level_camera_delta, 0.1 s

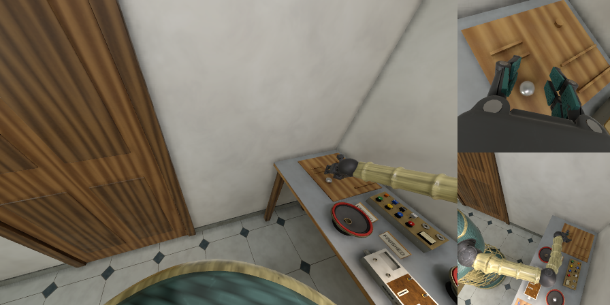R 634 694 627, 32 76 56, 87 0 -49, 57. Base. Camera 776, 0 65 76, 100 0 0

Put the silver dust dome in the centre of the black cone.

R500501501500499500500 B500500500
